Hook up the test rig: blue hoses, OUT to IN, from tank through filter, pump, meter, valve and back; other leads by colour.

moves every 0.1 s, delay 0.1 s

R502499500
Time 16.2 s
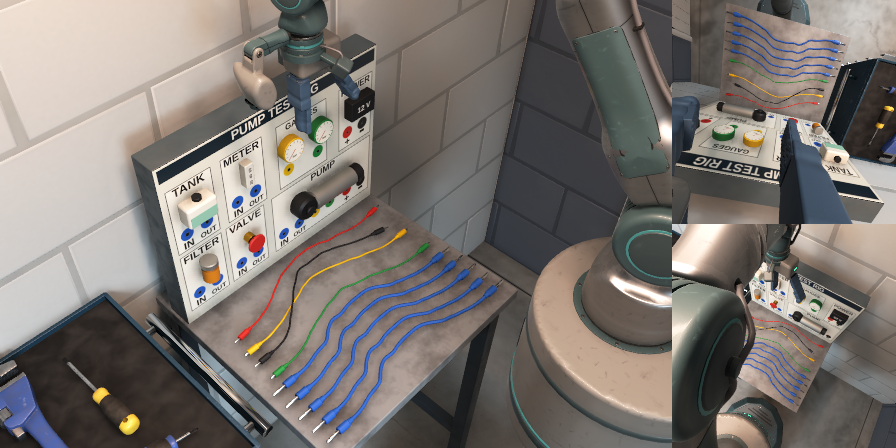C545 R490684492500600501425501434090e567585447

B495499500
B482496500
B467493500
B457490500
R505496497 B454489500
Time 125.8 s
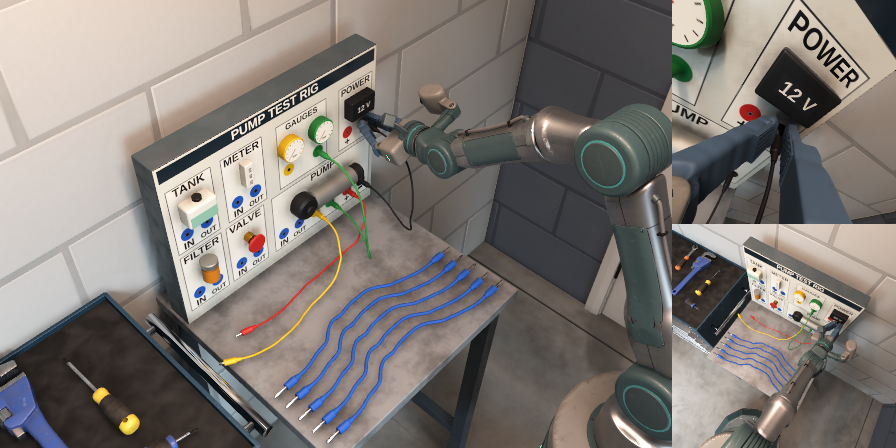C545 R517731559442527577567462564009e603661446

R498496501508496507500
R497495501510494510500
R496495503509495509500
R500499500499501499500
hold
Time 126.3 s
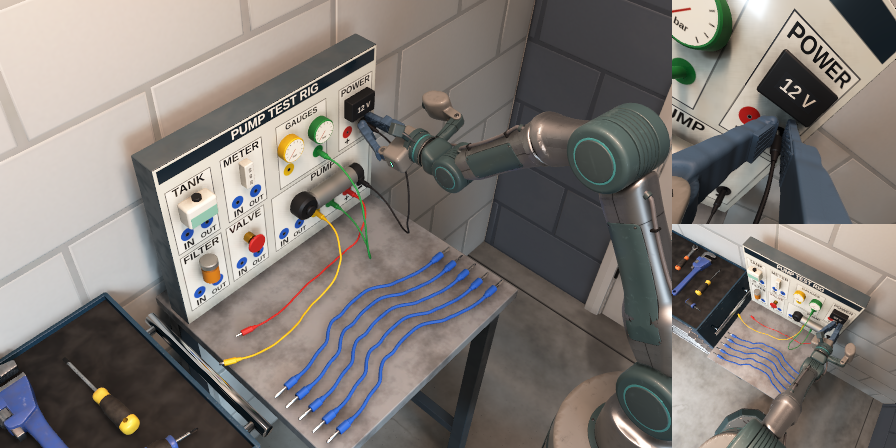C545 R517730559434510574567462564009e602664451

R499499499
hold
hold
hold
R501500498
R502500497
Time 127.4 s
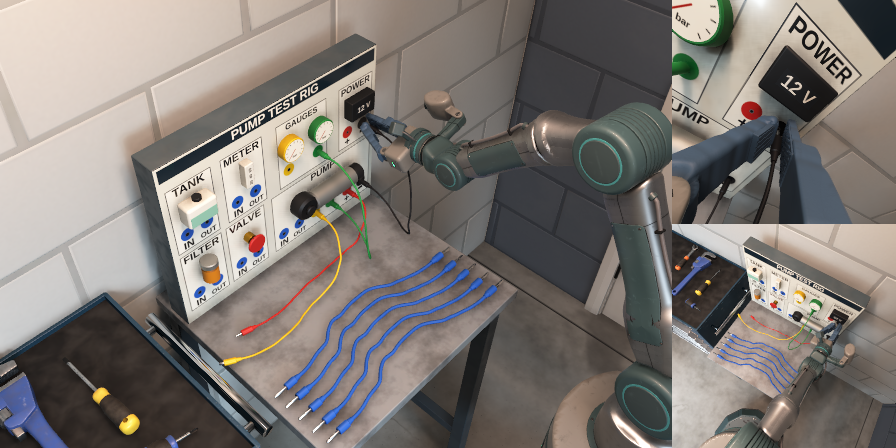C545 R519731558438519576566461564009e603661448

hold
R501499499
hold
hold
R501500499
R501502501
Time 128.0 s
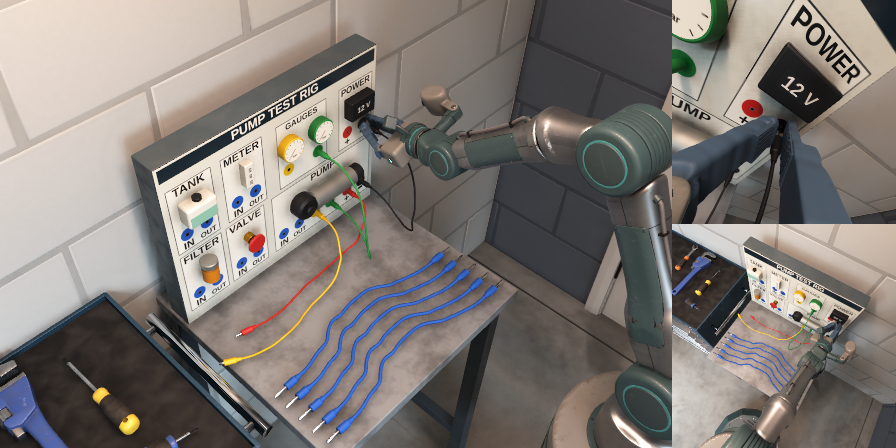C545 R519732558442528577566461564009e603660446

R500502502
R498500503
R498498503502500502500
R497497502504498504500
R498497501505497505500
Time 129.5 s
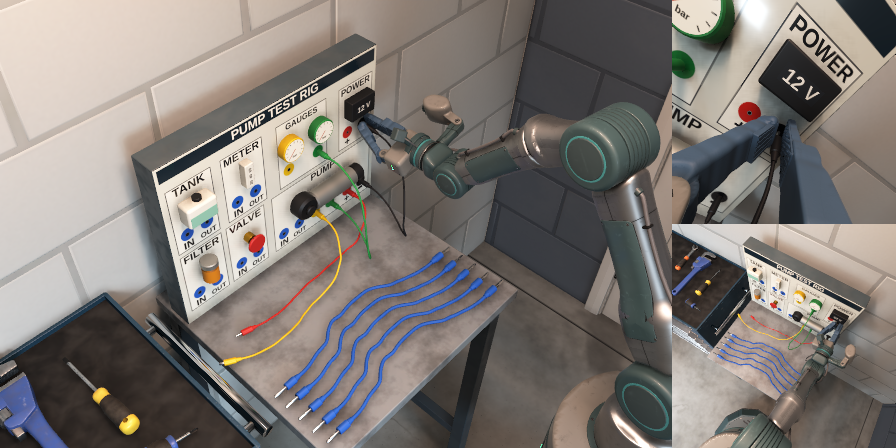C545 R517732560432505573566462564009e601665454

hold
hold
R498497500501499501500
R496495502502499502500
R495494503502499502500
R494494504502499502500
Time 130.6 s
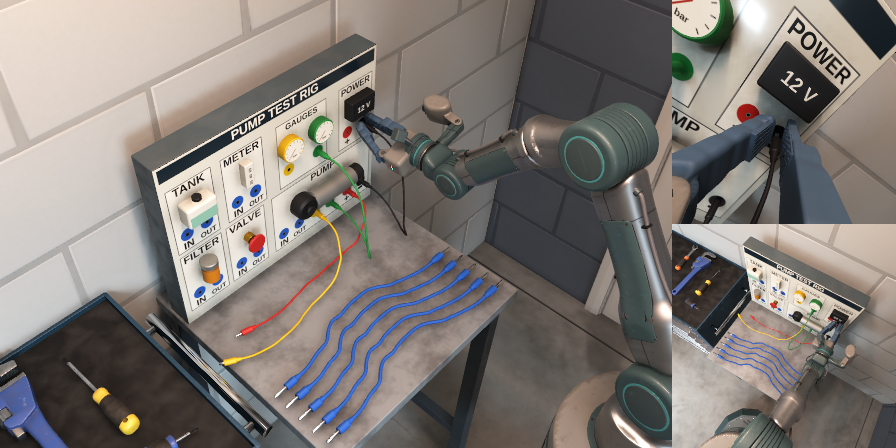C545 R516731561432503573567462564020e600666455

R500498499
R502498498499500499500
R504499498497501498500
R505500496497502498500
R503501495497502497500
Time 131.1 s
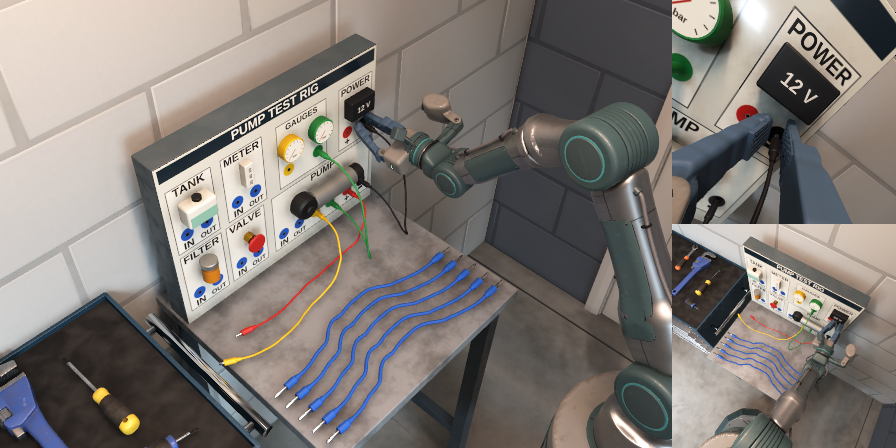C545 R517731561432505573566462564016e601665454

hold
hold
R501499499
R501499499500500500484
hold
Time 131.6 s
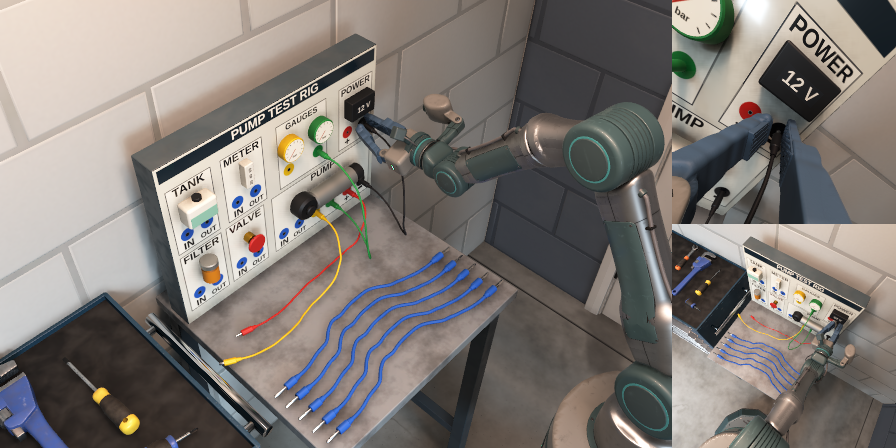C545 R517732560433508574567462564016e601664453

R501498499
hold
hold
hold
R500498499
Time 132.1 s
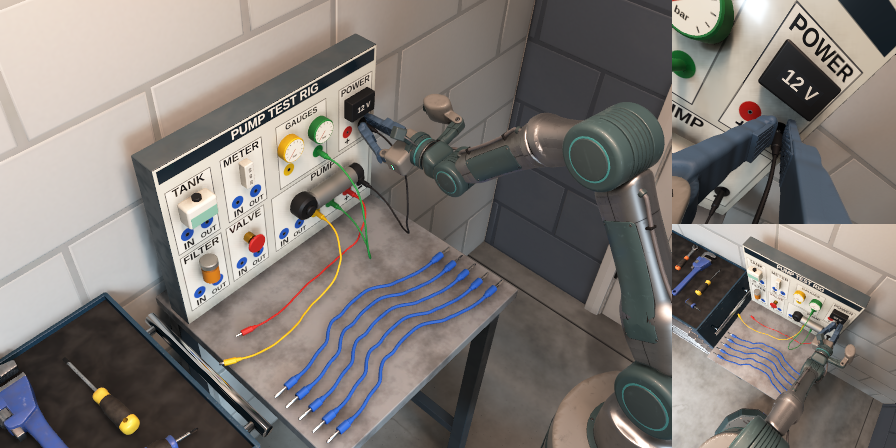C545 R517732560433509574567462564010e601664452

R498498501
R496498503
R494498505
R494498506
R493498506
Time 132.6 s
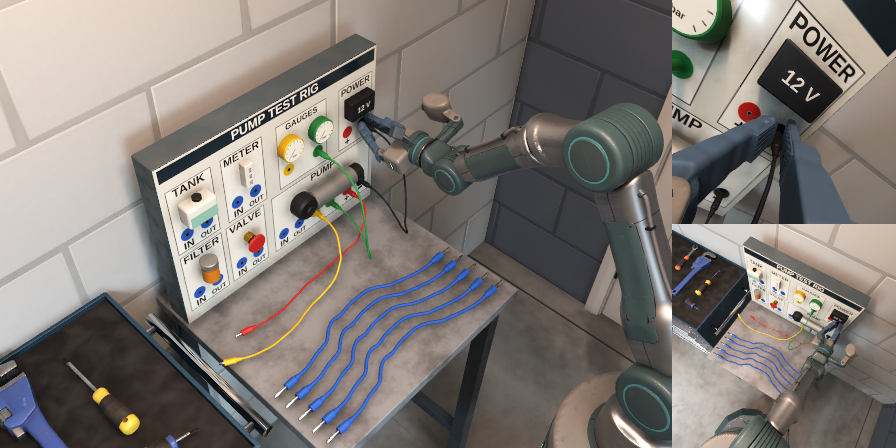C545 R517732560433509574566462564010e601665453

R492498507
hold
hold
R497500503
R500502499500500500510
R502502499500500499506
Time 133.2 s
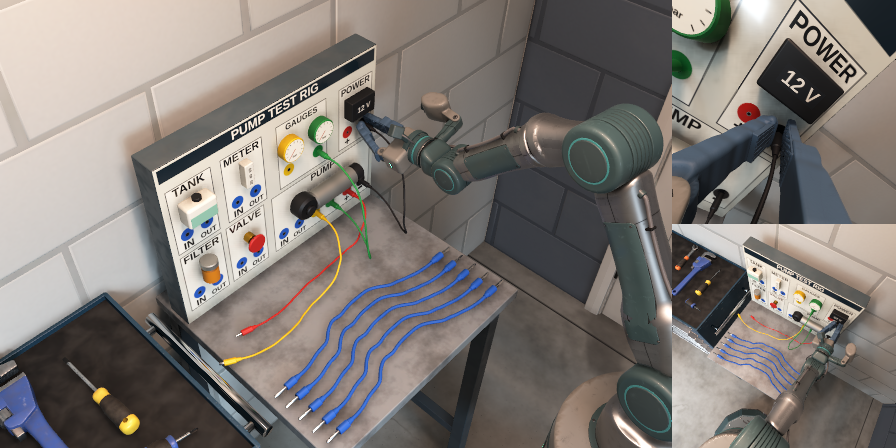C545 R516732561433509574566462564010e600665453

hold
R503502499
R503501497499501500500
R503500495
R502499495
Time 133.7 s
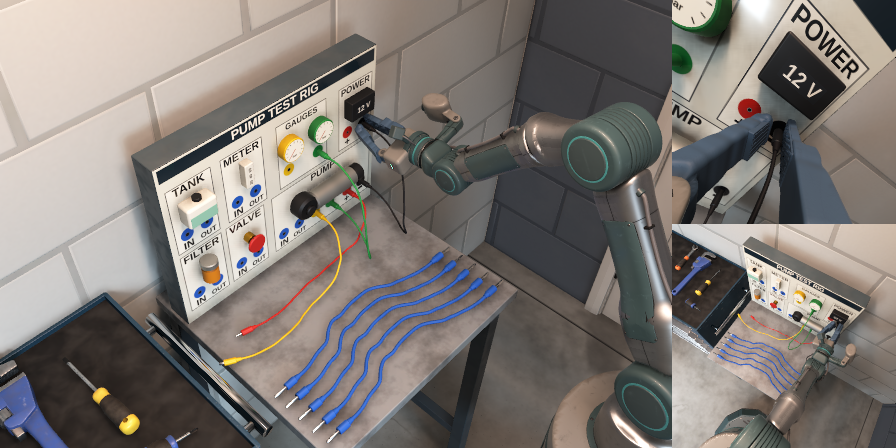C545 R517733561434510574566462564016e601665453

R501499496500500499500
hold
hold
R500499497500500500484
hold
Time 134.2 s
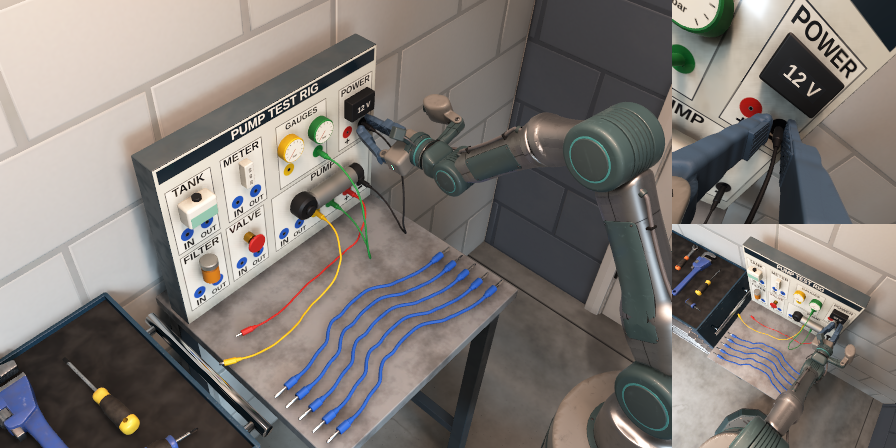C545 R518733560434511575566462564016e601664452

R499499497
hold
hold
hold
R497499499
R494499502
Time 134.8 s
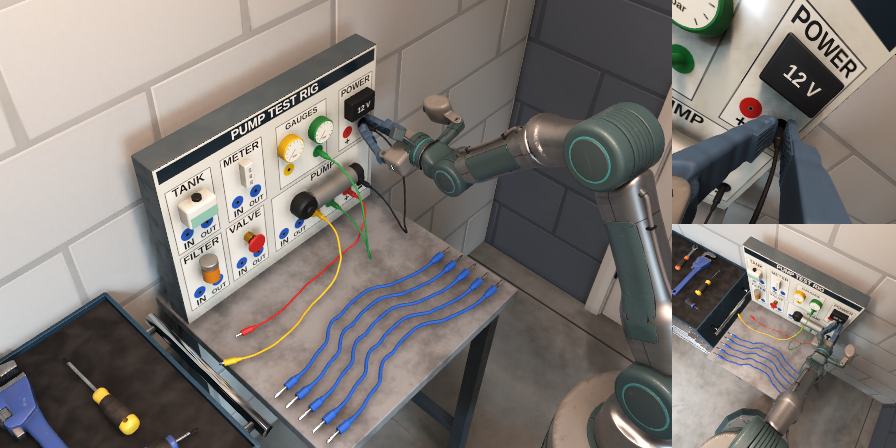C545 R518733560435511575567462564010e601664452

R492499504
R490500506
R489500507
R490500507
hold
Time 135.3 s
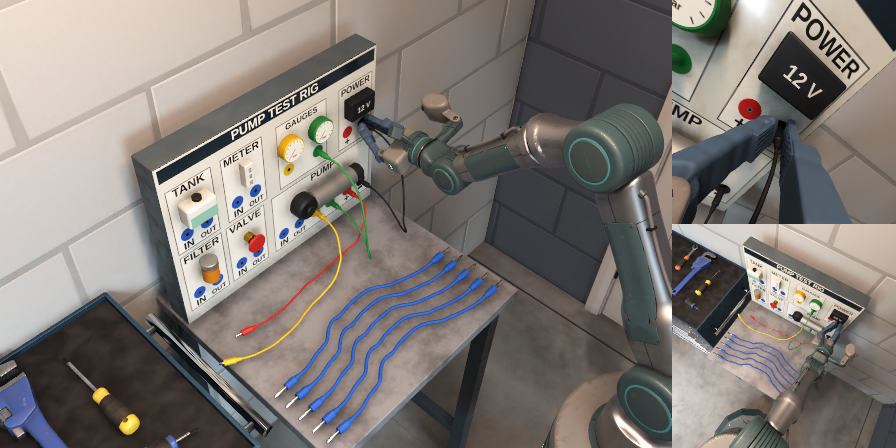C545 R517733561435511575567462564010e600665453

R490500507
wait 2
R495501503500500500500
R500502499500500500510
R502502499500500500506
R502502499
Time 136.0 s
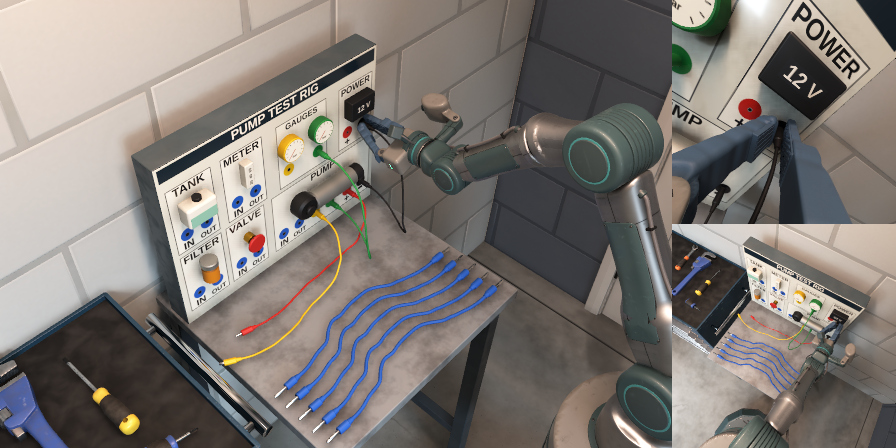C545 R517733561435512575567462564010e601665453

R505501496
R508497491
R514493483500501499500
R519491476499502497503
R521490469499506492500
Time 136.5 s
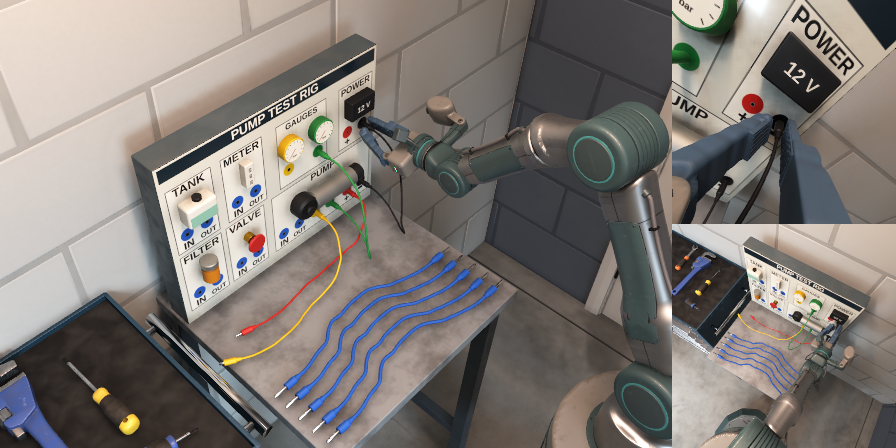C545 R520733558435513575567461564016e603662450

R520490465499509487511
R514493462497508485500
R510498462496507485507
R504502461494504486500
R498506458491500487505
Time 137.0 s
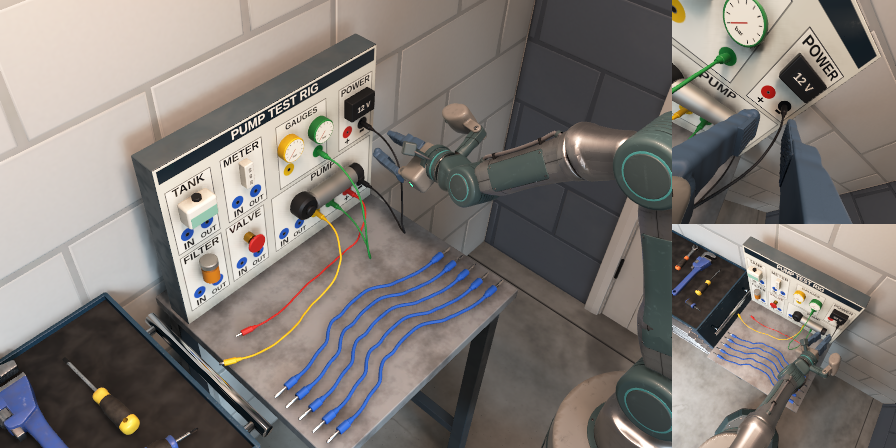C545 R530730537451530582564448557034e613652428

R488511455488494489500
R477516453486490491500
R467520456486486494500
R461523459486484497500
R459524462486484498500
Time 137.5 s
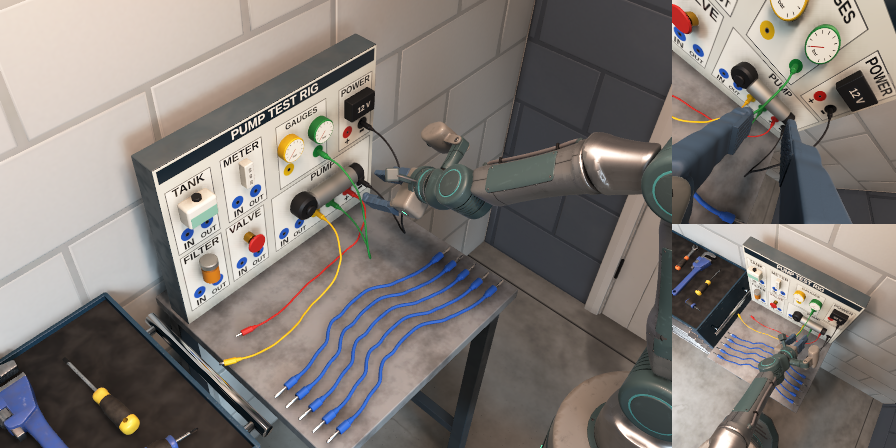C545 R521737515448552567547452574039e615650422

R459523462487484498500
R461521464488485498500
R464520466488486498500
R466518467489486498500
R466518468489486499500
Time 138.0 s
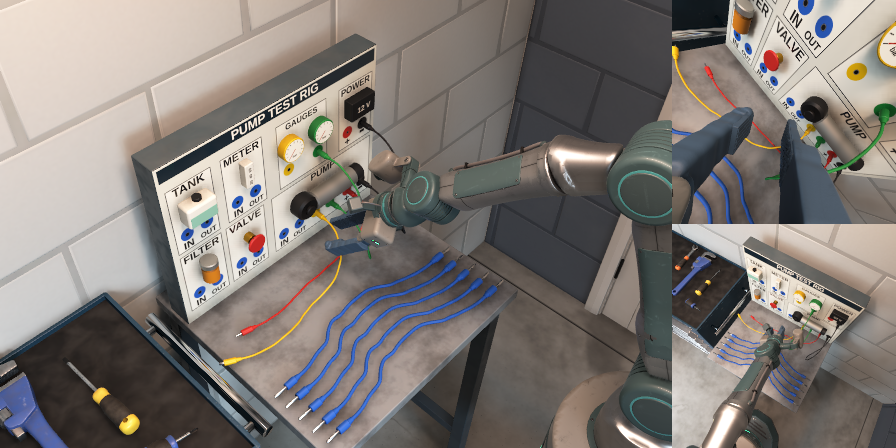C545 R499750496436568537522470593039e605653426

R466518468489486499500
R466519469489486501500
R467518469489486504500
R468517470490487507500
R471514473492489510500
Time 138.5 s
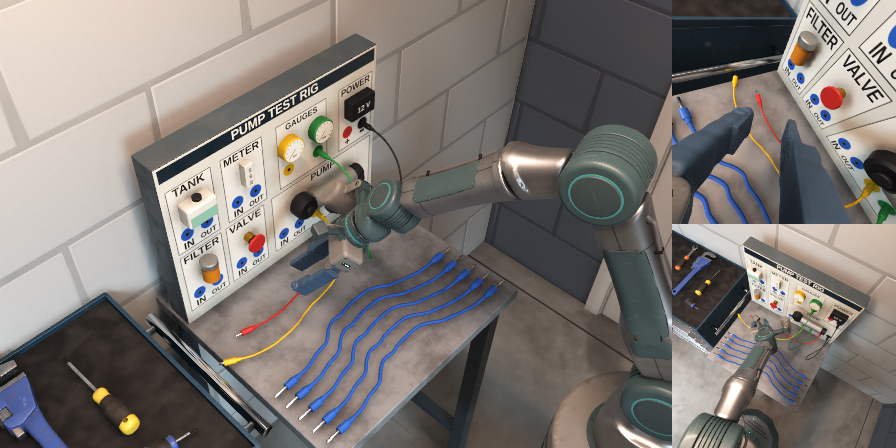C545 R481761478431572506497489599039e591660433

R474513476493491512500
R475511478495493514500
R475512479497495515500
R472513477499496516500
R470515475501496517500
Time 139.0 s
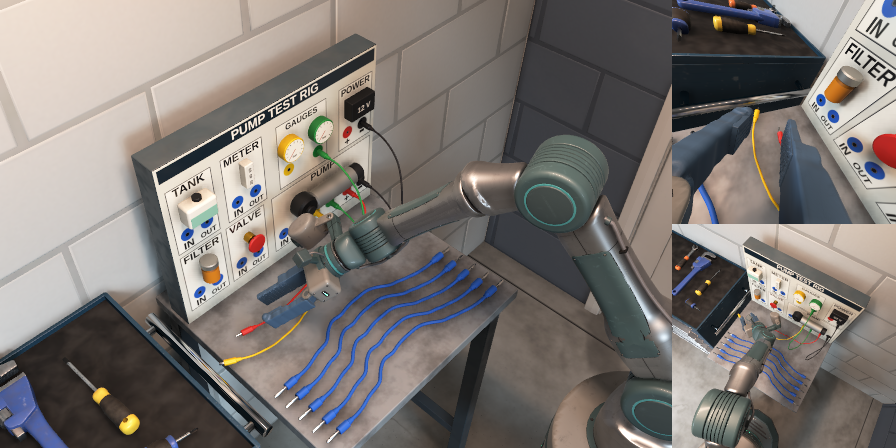C545 R465768464418555486482497598039e579669437

R469517474501497516500
R470519476501498514500
R477520484501498510500
R487520493501499507500
R494515499
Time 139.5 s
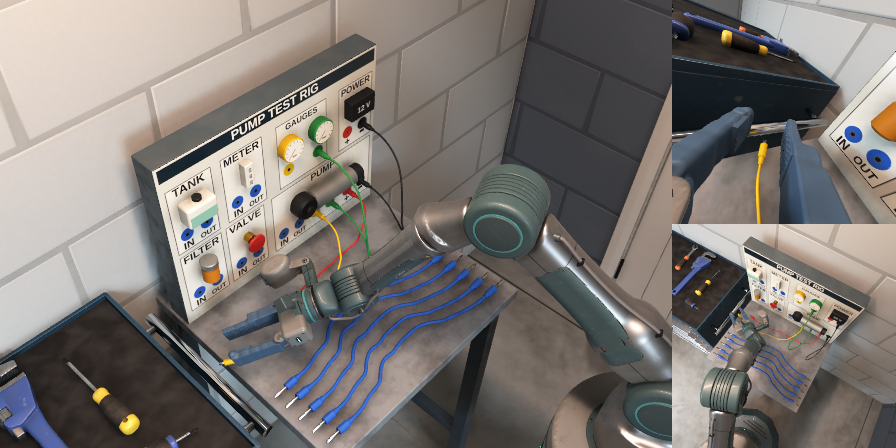C545 R449778452407533482478491597039e563683438

R498510501
hold
hold
R502499500
hold
hold
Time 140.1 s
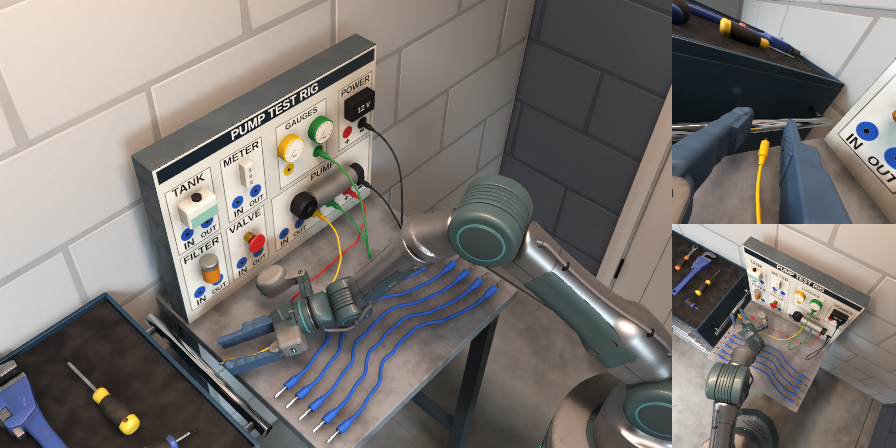C545 R447783452406530482478489597039e559688439

hold
hold
hold
R502498501
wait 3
R502500497500500500478
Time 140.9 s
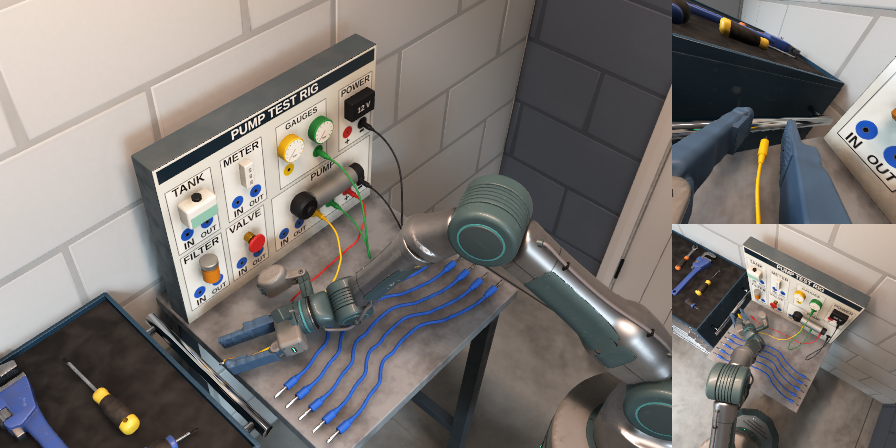C545 R447783452406530482478490597039e559688440

R502503495
R502507494500499501500
R502509496
R501509498
R501508499
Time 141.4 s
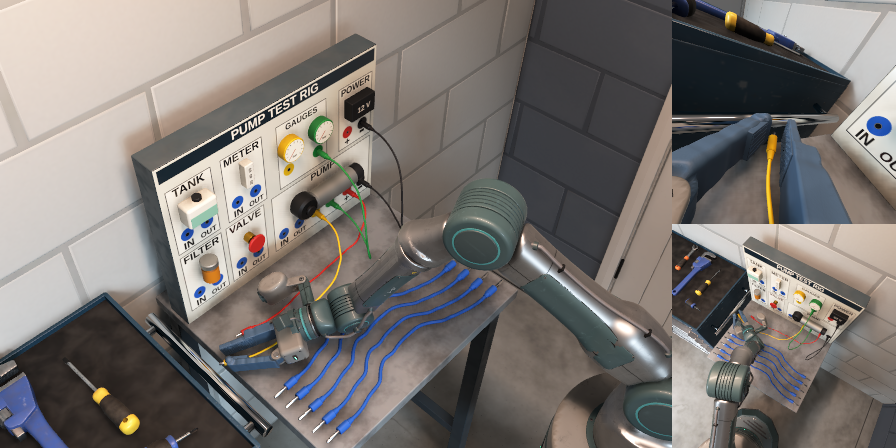C545 R447787450406529481477489597017e558690440

R502506499
R502503500
hold
hold
R501502500501500499483
hold
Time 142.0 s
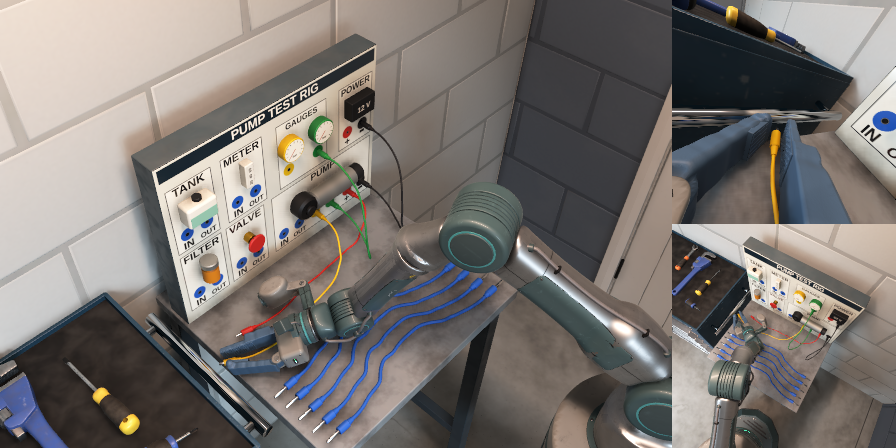C545 R447789450406529481477490597017e556692440

hold
hold
hold
R502500501500500500500
hold
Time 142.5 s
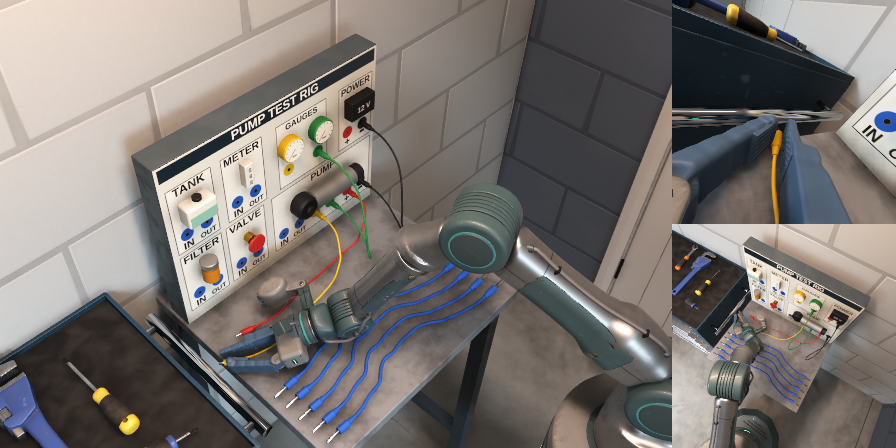C545 R447790450406529481477489597009e556692440

hold
R502496500
R502489501499499498500
R503475501497499494500
R506466504495499489500
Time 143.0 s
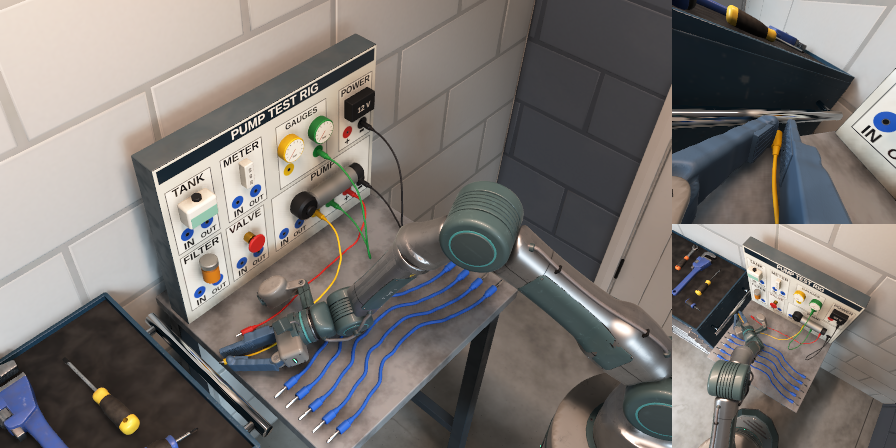C545 R447788450407530481477490597009e557691440

R511466511494501486500
R515471518495503485500
R515478519497504485500
R514482518499504485500
R513485517500505486500
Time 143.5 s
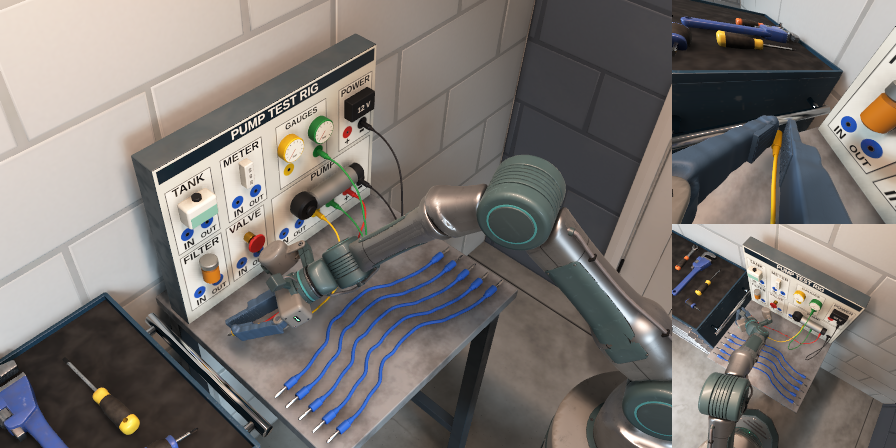C545 R452773457416550480479504598009e570677438

R513486517501507488500
R514486517503509489500
R514484519504511491500
R516481523505514493500
R519478527506516496500
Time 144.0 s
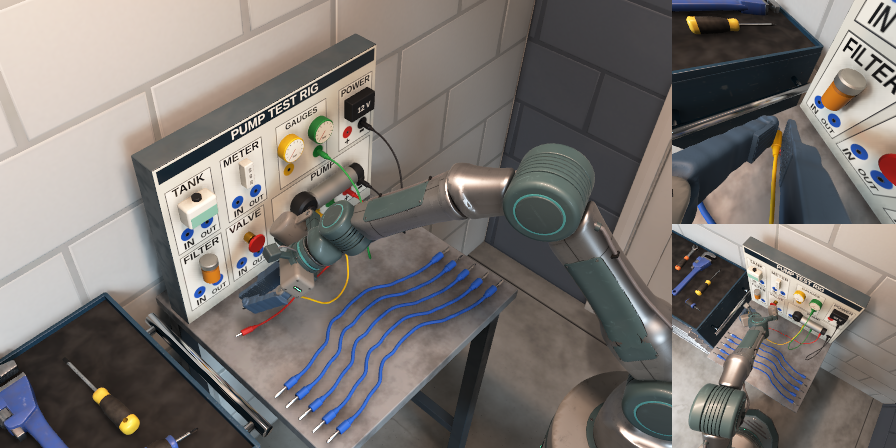C545 R459766467427568493495504600009e577669435

R521473531507519501500
R523470535507520504500
R524468536507521506500
R525468537508521508500
R526467538508521510500
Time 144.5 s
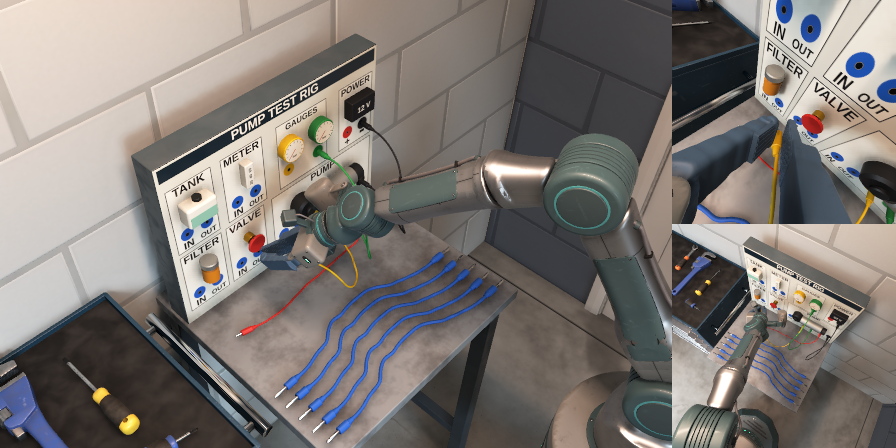C545 R470751484429565526529493595009e588661429

R528467540508521510500
R526471538507519512500
R523475534506515514500
R518479532504512515500
R515484531503510515500
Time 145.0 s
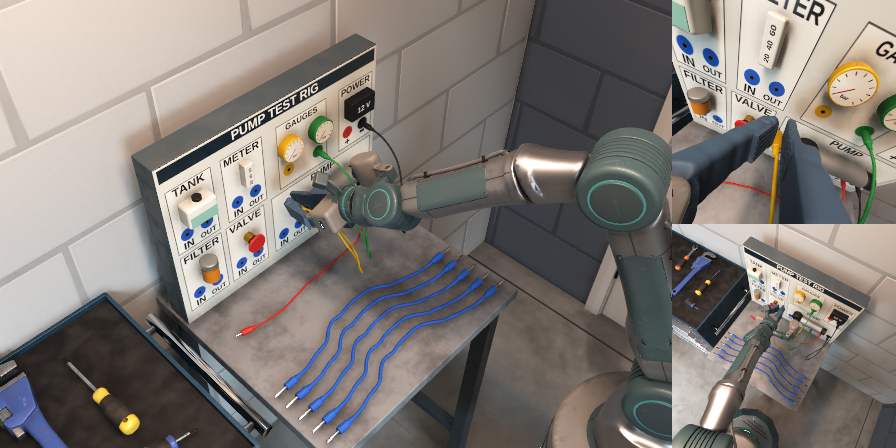C545 R482734504431544558561492578009e597656427

R507494531502509510500
R499503528501509504500
R494504520500507500500
R494501511
R498498504
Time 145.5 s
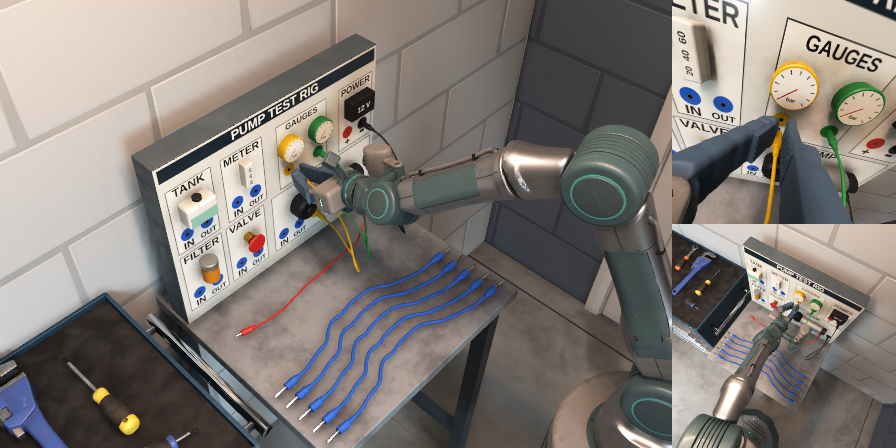C545 R483732520437533570574500567009e592660432

hold
R501499499
hold
hold
hold
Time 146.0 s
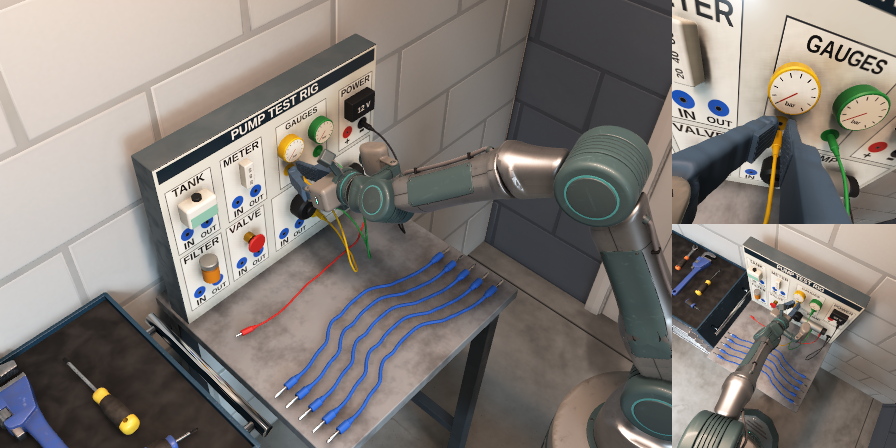C545 R483732520437533570574500567009e591660432

hold
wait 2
R501498502
R500498504500501501500
R499498504
R498498503
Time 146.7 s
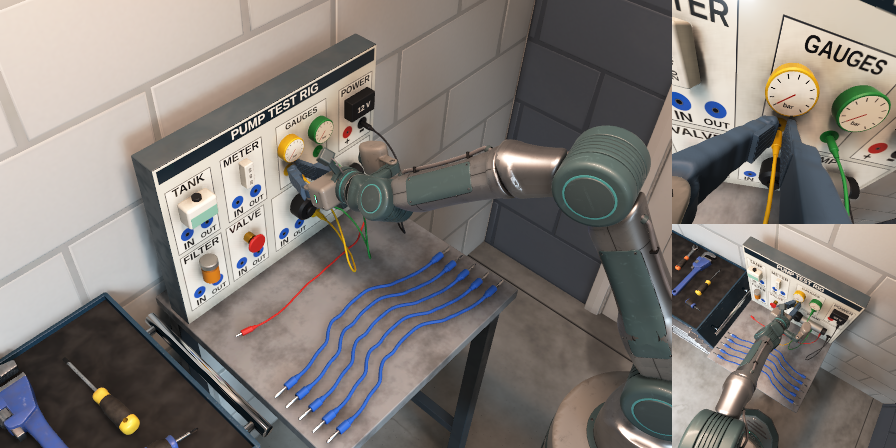C545 R482732522437533570575500567009e591660433

R498498503
R498499503501500500500
R499498503503500502500
R499498503505500504500
R498497503504500504500
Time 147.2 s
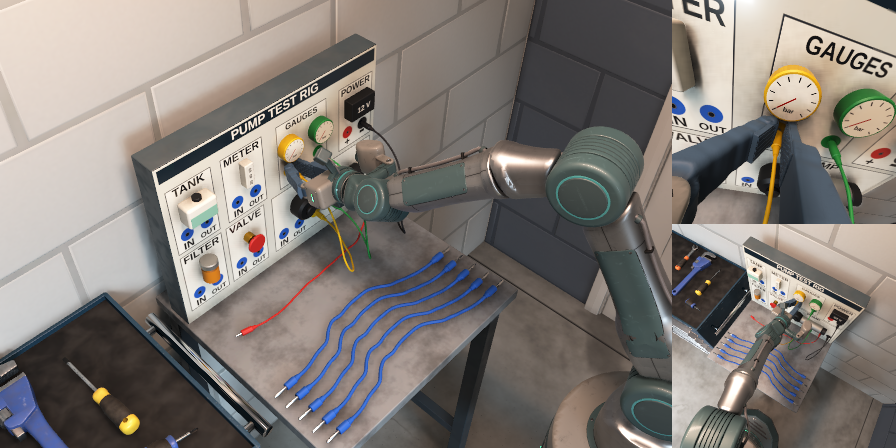C545 R481732523436530571575500567009e589661434

R497497504
hold
R502498500500500500500
R502498499
hold
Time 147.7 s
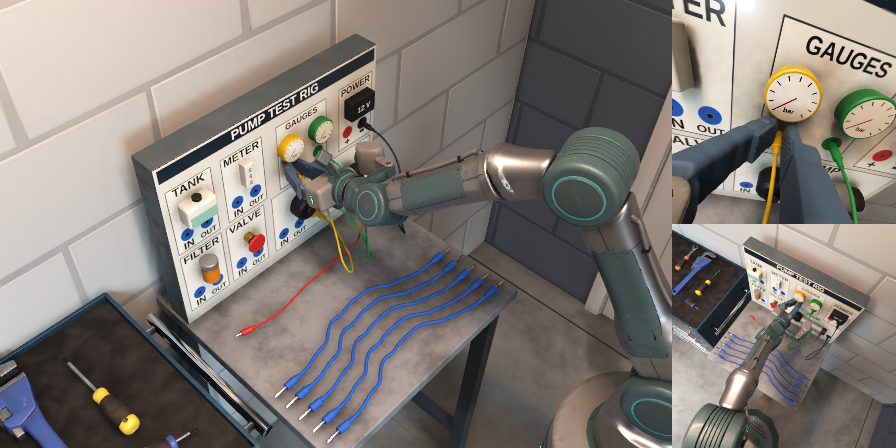C545 R480732524436527572574500567009e589662434

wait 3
R502497499500500500510
R502497500500500501507
hold
hold
R502499499501500500500
R502499500505499504500
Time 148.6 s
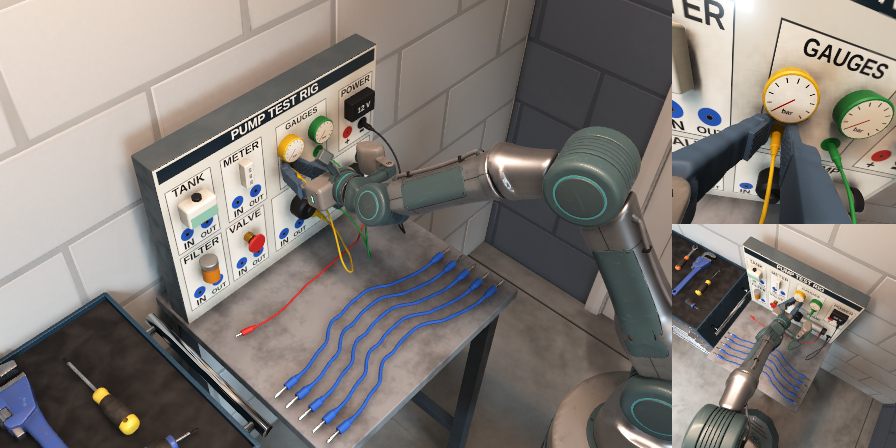C545 R480732524436526572575500567016e589662434

R502500500508498507500
R501501499508497508500
R501499497507497508500
R501498497505498505500
R501498499
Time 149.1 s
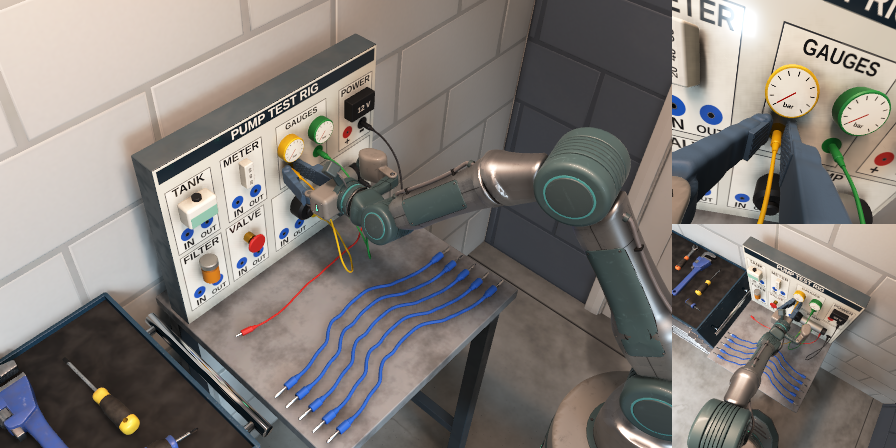C545 R480732523431511572572501569016e586664437

hold
R501498500500500500484
hold
hold
hold
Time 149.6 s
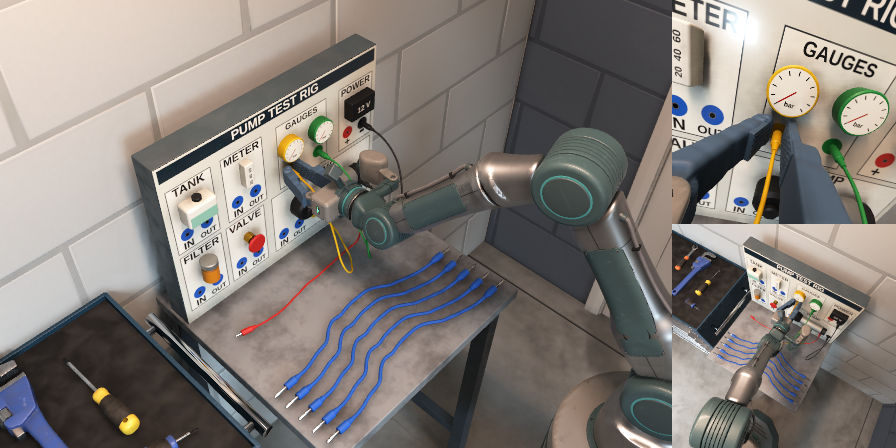C545 R480732523430509571572500570011e586665437

R501499499
hold
hold
R499499501
R497499503
R495499505
